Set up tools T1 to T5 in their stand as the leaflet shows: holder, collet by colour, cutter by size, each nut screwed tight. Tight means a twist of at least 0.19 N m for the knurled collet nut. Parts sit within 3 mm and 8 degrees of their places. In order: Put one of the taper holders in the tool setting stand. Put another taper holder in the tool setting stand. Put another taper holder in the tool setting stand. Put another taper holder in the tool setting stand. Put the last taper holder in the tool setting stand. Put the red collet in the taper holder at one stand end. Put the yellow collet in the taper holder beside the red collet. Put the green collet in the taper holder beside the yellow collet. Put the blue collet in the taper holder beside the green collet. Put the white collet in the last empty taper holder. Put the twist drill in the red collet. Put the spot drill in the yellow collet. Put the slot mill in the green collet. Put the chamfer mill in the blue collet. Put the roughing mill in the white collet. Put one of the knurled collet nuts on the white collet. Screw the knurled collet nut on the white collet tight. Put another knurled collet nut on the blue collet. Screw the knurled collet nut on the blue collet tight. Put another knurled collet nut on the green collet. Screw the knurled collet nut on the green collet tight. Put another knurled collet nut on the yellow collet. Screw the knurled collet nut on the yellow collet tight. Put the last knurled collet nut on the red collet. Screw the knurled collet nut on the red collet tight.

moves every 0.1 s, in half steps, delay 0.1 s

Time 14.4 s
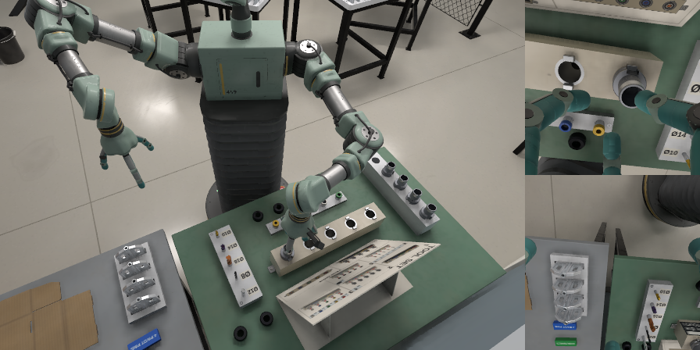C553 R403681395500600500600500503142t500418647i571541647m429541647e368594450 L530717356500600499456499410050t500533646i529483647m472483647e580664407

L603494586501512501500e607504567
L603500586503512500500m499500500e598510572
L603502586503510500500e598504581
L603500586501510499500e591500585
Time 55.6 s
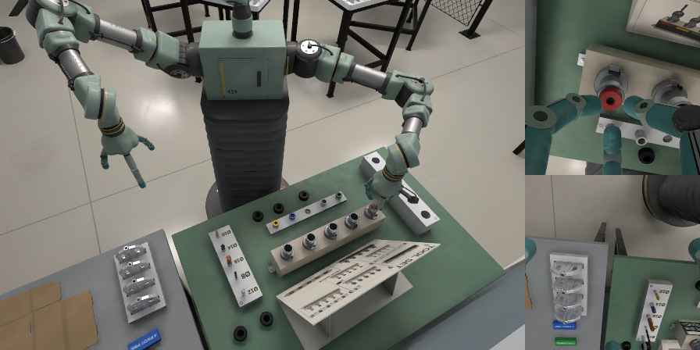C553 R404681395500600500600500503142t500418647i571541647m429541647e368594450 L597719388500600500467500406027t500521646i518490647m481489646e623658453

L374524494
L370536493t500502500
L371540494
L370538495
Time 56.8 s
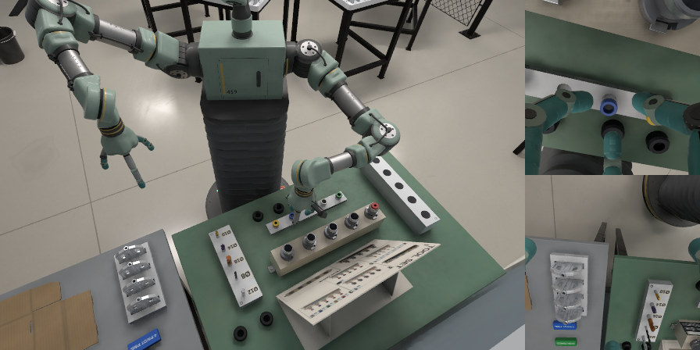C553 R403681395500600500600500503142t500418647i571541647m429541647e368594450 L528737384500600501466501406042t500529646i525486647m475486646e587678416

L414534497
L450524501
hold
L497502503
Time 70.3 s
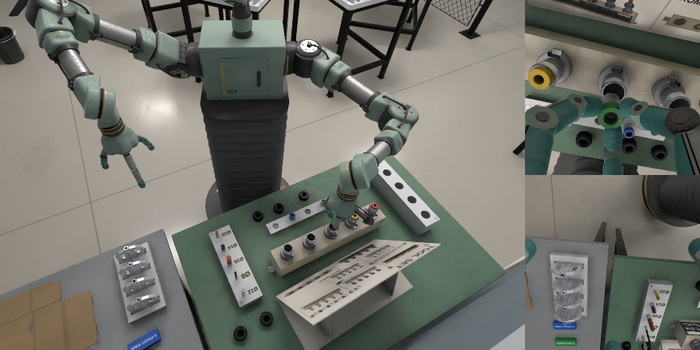C553 R403681395500600500600500503142t500418647i571541647m429541647e368594450 L560717368500600500466500406019t500516647i516491646m484491646e603661424

L500530503
L500532503
L500532503
L500530503
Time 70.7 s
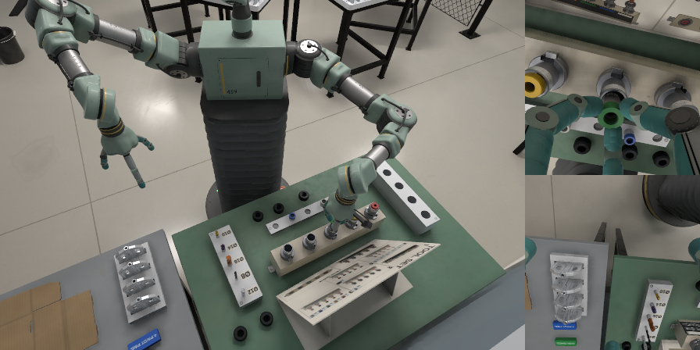C553 R403681395500600500600500503142t500418647i571541647m429541647e368594450 L560723368500600500466500406019t500516647i516491646m484492646e603664424

L500520503
hold
L500500503
hold
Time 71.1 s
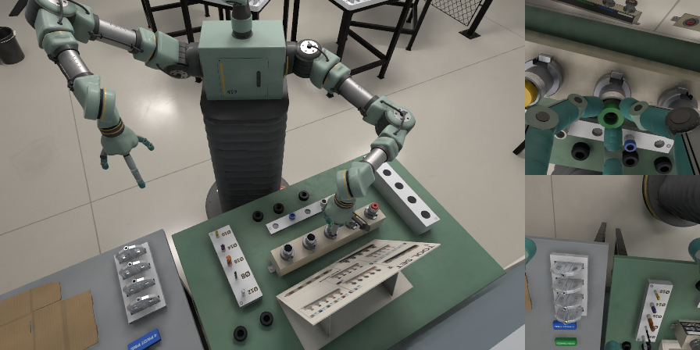C553 R403681395500600500600500503142t500418647i571541647m429541647e368594450 L560726368500600500466500406019t500516647i516491646m484492646e603665424

hold
L500498503500498500500t500495498i495503498m505503498
L499494504t500499500i499500500m501500500
L496472507t500501500i501499500m499499500
L489452511t500503500i502499500m498499500
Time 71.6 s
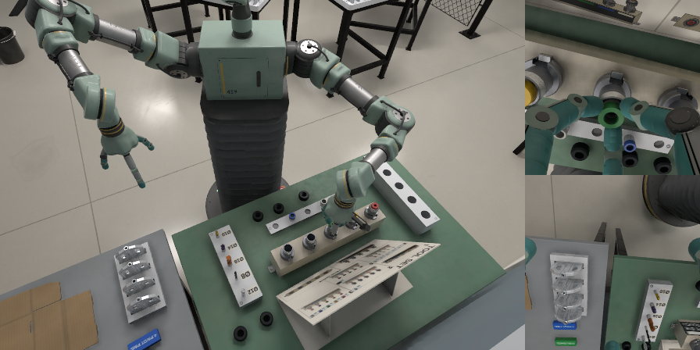C553 R403681395500600500600500503142t500418647i571541647m429541647e368594450 L560725368500600500467500406021t500517647i517490647m483491647e603665424

L466460528499502501500t500504499i503498499m497499499
L440490547t500509500i507496500m493496500
L423524558t500510500i507496500m493495500
L417546561
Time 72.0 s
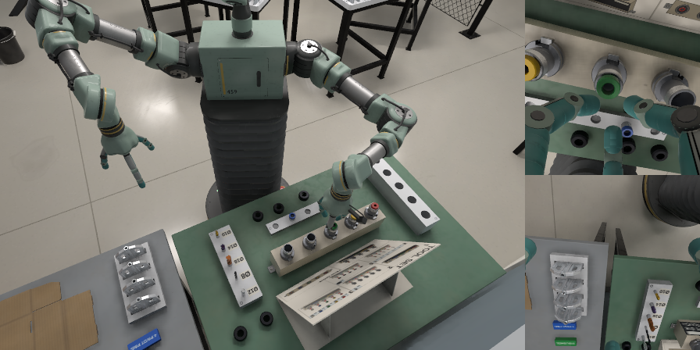C553 R403681395500600500600500503142t500418647i571541647m429541647e368594450 L553721374500600500466499406033t500524647i522488646m479488646e603665424

L419558560m497498500
L420562561
L421562560
L427562557
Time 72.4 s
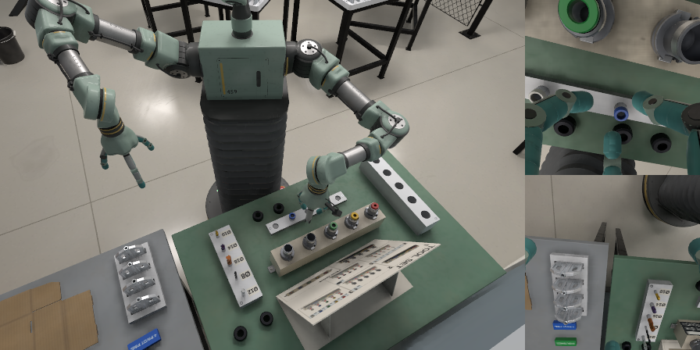C553 R403681395500600500600500503142t500418647i571541647m429541647e368594450 L539731384500600500466500406042t500529647i525486646m475486646e598673422

L444560543
L466556528
L486538514
L496520507500500500500
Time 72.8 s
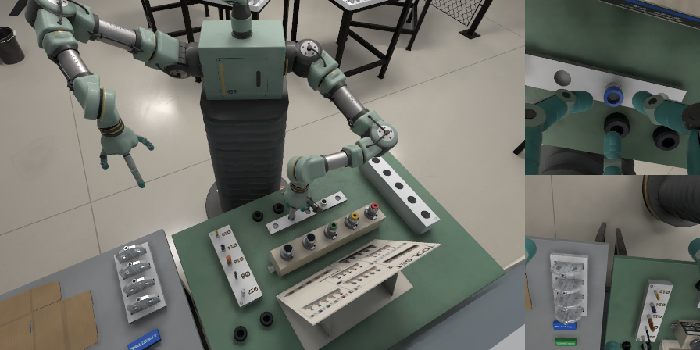C553 R403681395500600500600500503142t500418647i571541647m429541647e368594450 L530742391500600500466500406042t500529647i525486646m475485646e593681421

hold
hold
hold
L501512501t500495499i497502500m503502500
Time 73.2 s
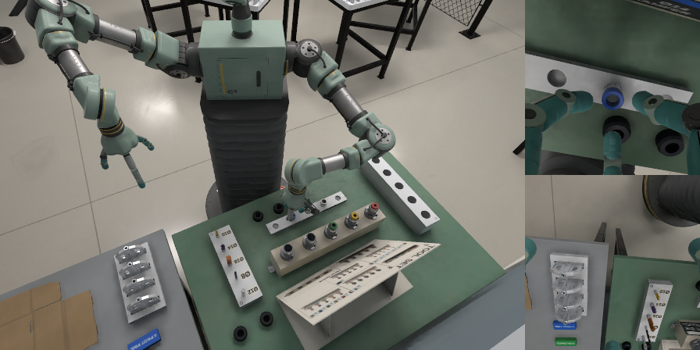C553 R403681395500600500600500503142t500418647i571541647m429541647e368594450 L529743391500600500466500406042t500529647i525486646m475485646e593681421

L501526501t500494499i496502500m504502500
L501538501t500494500i496502500m504502500
L500536500t500496500i496502500m504502500
L501524501t500496500i496502500m504502500
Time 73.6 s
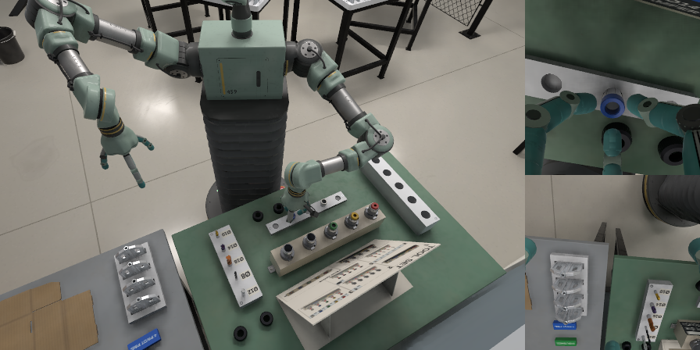C553 R403681395500600500600500503142t500418647i571541647m429541647e368594450 L529749391500600500466500406032t500523647i521488647m479488646e592684422

Lt500495500i496502500m504502500
Li496502500m504502500
L501498501t500496500i496502500m504502500
Lt500495500i496503500m504503500
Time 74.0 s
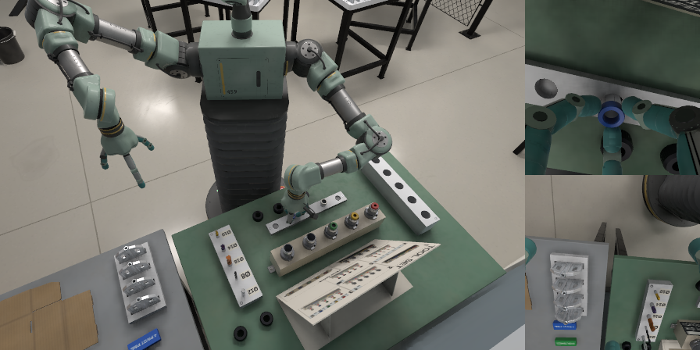C553 R403681395500600500600500503142t500418647i571541647m429541647e368594450 L529751391500600500466500406022t500518647i517490647m483490647e592685422

Lt500501500i500501500m504503500
Lt500497498i496503498m504502498
Lt500494496i491505495m508504495
Lt500493497m507504496
hold
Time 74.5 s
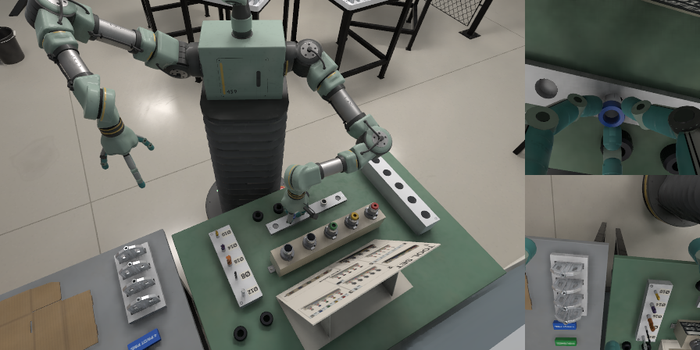C553 R403681395500600500600500503142t500418647i571541647m429541647e368594450 L529751391500600500466500406020t500517646i516491647m485491646e592685422

hold
L500468503
L501436501
L504400493
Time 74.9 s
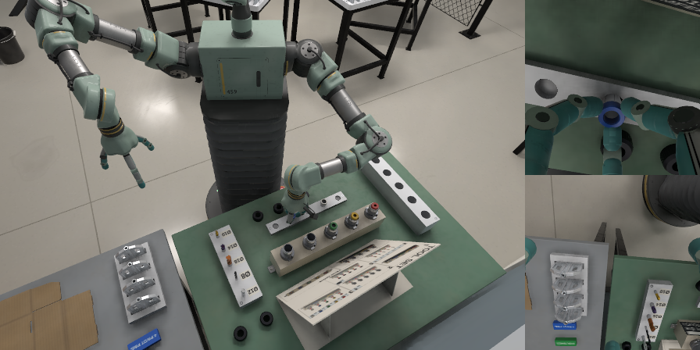C553 R403681395500600500600500503142t500418647i571541647m429541647e368594450 L529748391500600500466500406020t500517646i516491646m484491646e593683422

L507384485
L515382463t500493497i492505496m508504496
L522390442t500492497i491506496m509505496
L531408420i489507495m510506495
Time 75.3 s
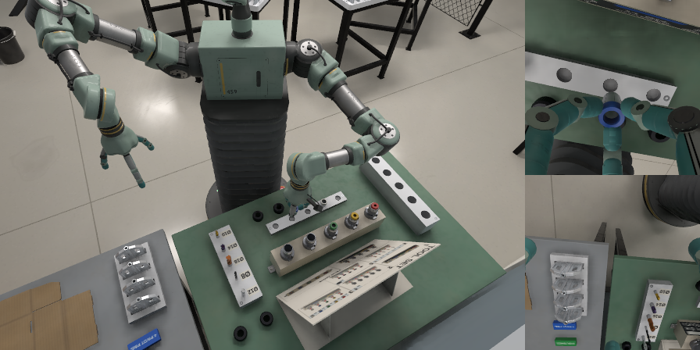C553 R403681395500600500600500503142t500418647i571541647m429541647e368594450 L531729387500600500466500406020t500517646i516491646m485491646e594670418

L535422404
L538436396
L540446394t500492496
L534476414
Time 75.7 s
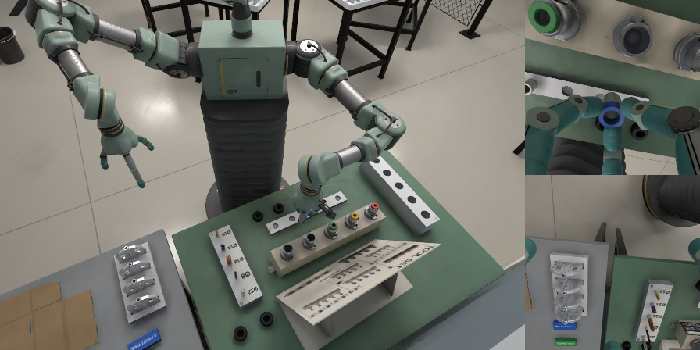C553 R403681395500600500600500503142t500418647i571541647m429541647e368594450 L536717372500600500466500406019t500517646i516491646m484491646e592662415

L525502440
L515516469
hold
hold
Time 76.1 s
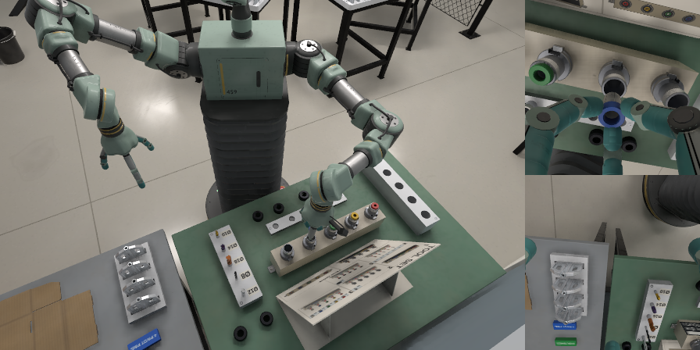C553 R403681395500600500600500503142t500418647i571541647m429541647e368594450 L541716359500600500466500406019t500517646i516491646m484491646e588659412

hold
hold
L500510503
L500522503
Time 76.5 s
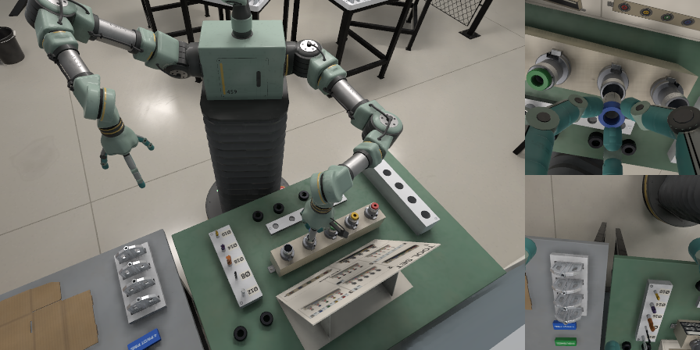C553 R403681395500600500600500503142t500418647i571541647m429541647e368594450 L541716359500600500466500406019t500517646i516491646m484491646e588659412

L500530503
L501530501
L501532501
L501530504e492532500
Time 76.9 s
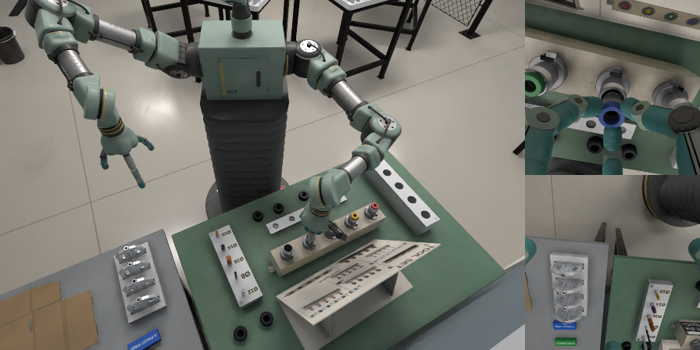C553 R403681395500600500600500503142t500418647i571541647m429541647e368594450 L541722359500600500466500406019t500517646i516491646m484491646e588663412

L500520503e493522498
hold
hold
hold
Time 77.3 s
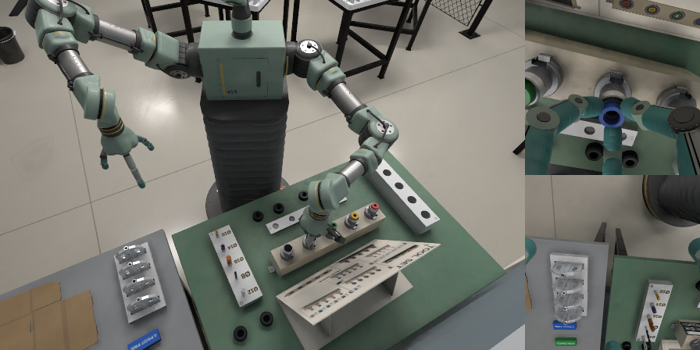C553 R403682395500600500600500503142t500418647i571541647m429541647e368595450 L541726359500600500466500406019t500517646i516491646m484491646e587666412

hold
L503498503500498500500t500494497i492505496m508504496
L503492503t500498499i497502499m503501499
L501468504t500501500i501500500m499500500
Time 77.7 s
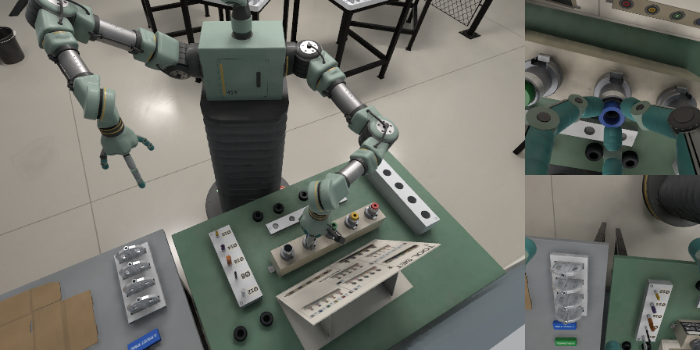C553 R403681395500600500600500503142t500418647i571541647m429541647e368595450 L541726359500600500466500406020t500518646i516491647m484491646e587666412

L503444509t500502500i502499500m498499500
L515448538500502500500t500503500i503498500m497498500
L530472571t500504500i503498500m496498500
L542504601t500509500i508495500m492495500
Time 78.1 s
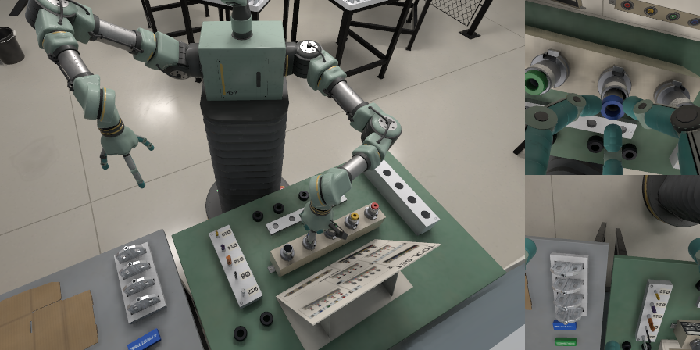C553 R403681395500600500600500503142t500418647i571541647m429541647e368595450 L542718362500600500466500406025t500521646i518490647m482490646e592661415

L547526611
L548538615
L547542614t500502500i502499500
L547542614
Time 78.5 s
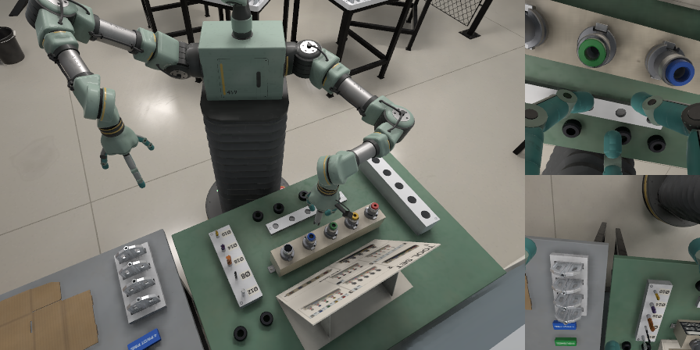C553 R403681395500600500600500503142t500418647i571541647m429541647e368595450 L550723381500600500466500406042t500529646i525485647m475486646e606665428

L545544612
L542554607
L538564597
L527572568
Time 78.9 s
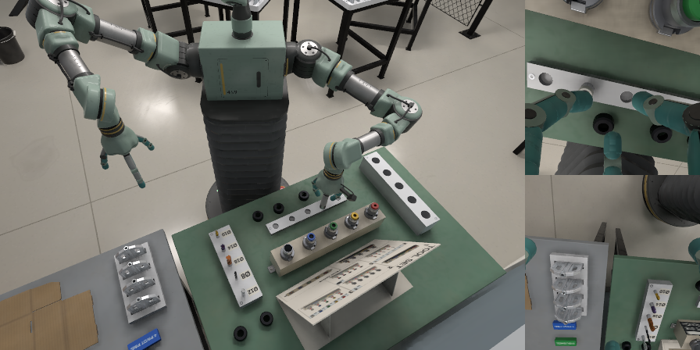C553 R403681395500600500600500503142t500418647i571541647m429541647e368595450 L558732400500600500466500406042t500529646i525485647m475486646e616669442

L516570540
L507548516
L503524506
hold
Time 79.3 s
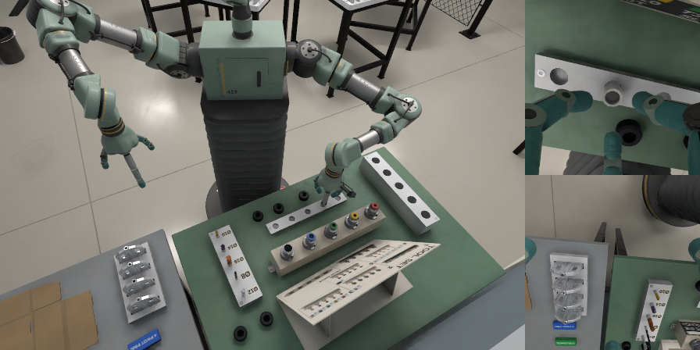C553 R404681395500600500600500503142t500418647i571541647m429541647e368595450 L561743407500600500466500406042t500529646i525485647m475486646e618673447

hold
hold
L500512503t500496500i496502500m503502500
L500526503i495503500m504502500
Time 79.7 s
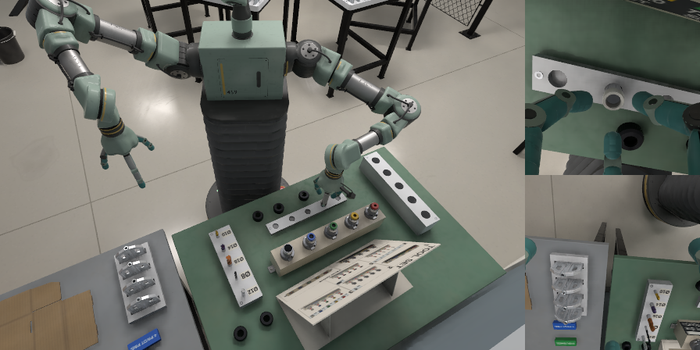C553 R403681395500600500600500503142t500418647i571541647m429541647e368595450 L561743407500600500466500406042t500529646i525485647m475486646e618673447

L500538503t500495500m504502500
L499536501t500495500i495503500m504502500
L499524501t500496500i495503500m504502500
Lt500495500i495503500m504502500
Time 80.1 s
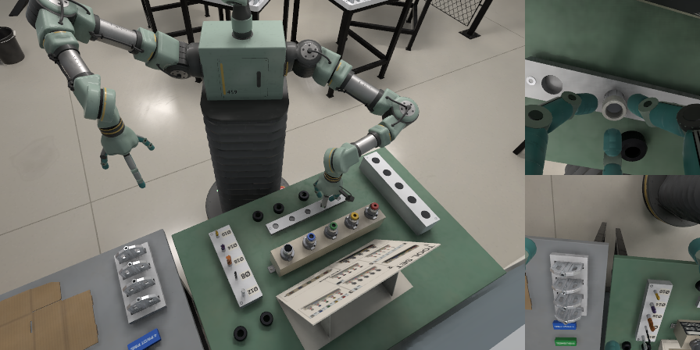C553 R403681395500600500600500503142t500418647i571541647m429541647e368595450 L561750407500600500466500406030t500523646i520489647m479488646e617677447

L500502503t500495500i495503500m504502500
Lt500495500i495503500m504502500
Lt500501500i499500499m504502500
L500498503m502501500
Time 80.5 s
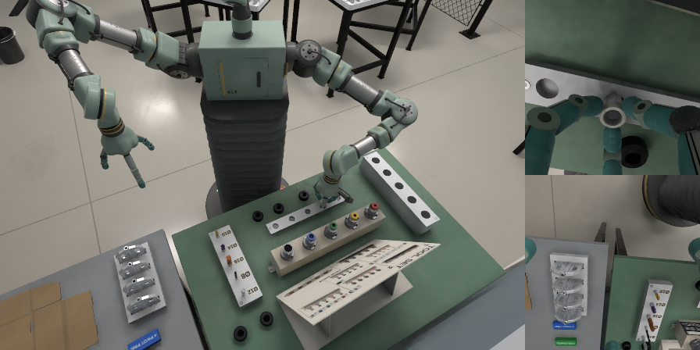C553 R403681395500600500600500503142t500418647i571541647m429541647e368595450 L561751407500600500466500406021t500519647i516491648m483490647e617677447

Lt500495498i494504497m504502498
Lt500491497i489506496m507504496
Li490506496
L500492503
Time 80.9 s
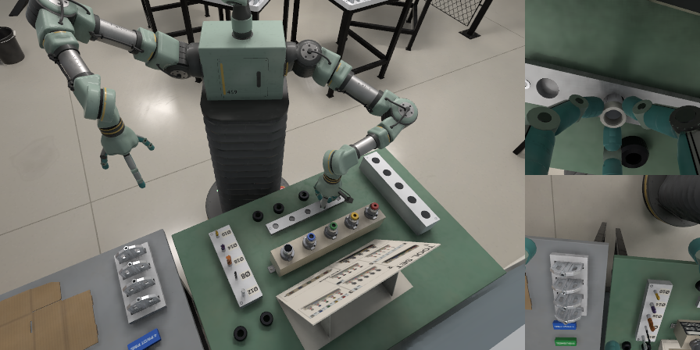C553 R403681395500600500600500503142t500418647i571541647m429541647e368595450 L561751407500600500466500406020t500518647i515491647m484491646e617677447

L500470503
L499440501
L494410494i492506496
L489392486
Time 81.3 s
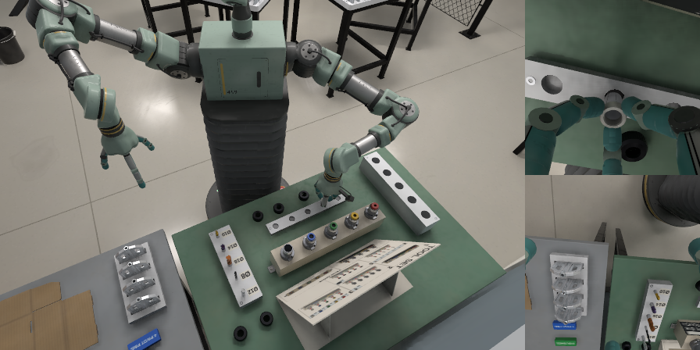C553 R404681395500600500600500503142t500418647i571541647m429541647e368595450 L561745407500600500466500406020t500518647i515491647m484491646e618673447

L475390466
L461402446
L446426424
L438448410
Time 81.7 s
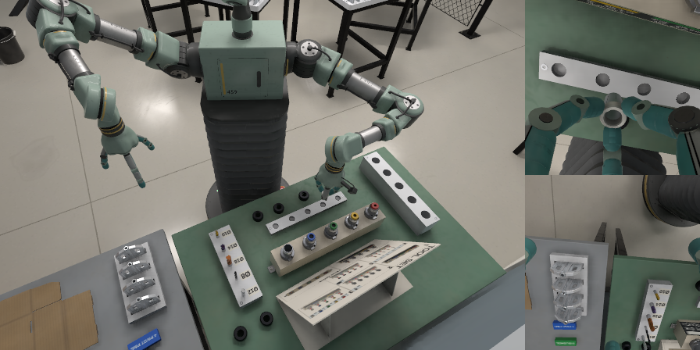C553 R403681395500600500600500503142t500418647i571541647m429541647e368595450 L556727400500600500466500406020t500518647i515491647m484491646e613666437

L432466404
L431474400
L431476400
L431476400
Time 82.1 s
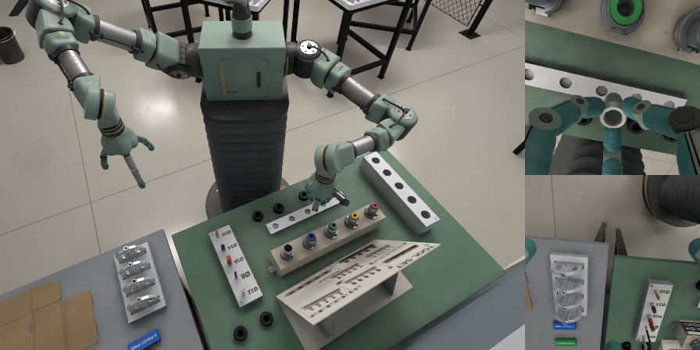C553 R403681395500600500600500503142t500418647i571541647m429541647e368595450 L545721383500600501466501406020t500518647i515491647m484491646e600664421

L431478400t500492497i491507495m508505496
L431478400t500491496i490508494m509506495
L431478400t500490496i489508494m510507495
L432478404
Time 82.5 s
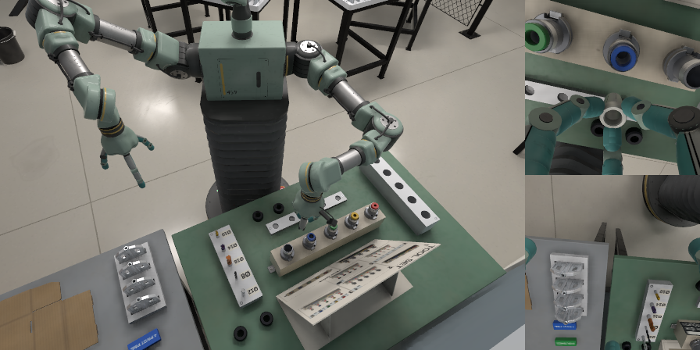C553 R403681395500600500600500503142t500418647i571541647m429541647e368595450 L532718365500600501466501406019t500518647i515492647m484491646e583661409

L443486419
L457496439
L476500464
hold
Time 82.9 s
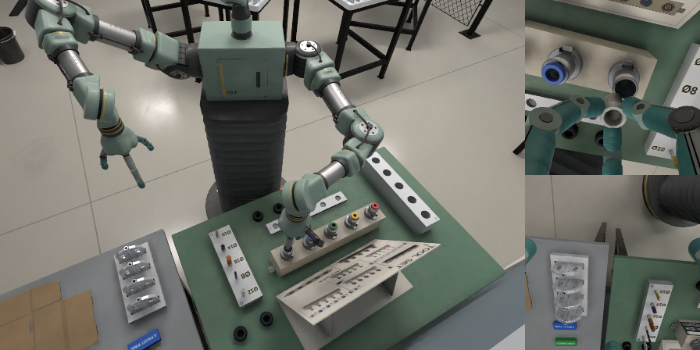C553 R403682395500600500600500503142t500418647i571541647m429541647e368595450 L522716350500600501466501406019t500518647i515492647m484491646e569659402

Lt500493497i492506496m506504497
hold
hold
hold
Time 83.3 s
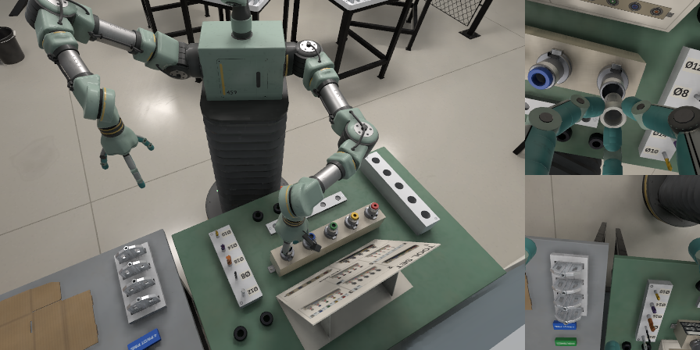C553 R403681395500600500600500503142t500418647i571541647m429541647e368595450 L522716349500600500466500406019t500518647i515492647m484491646e569659402

hold
L501510501
L501520501
L501530501e490532501
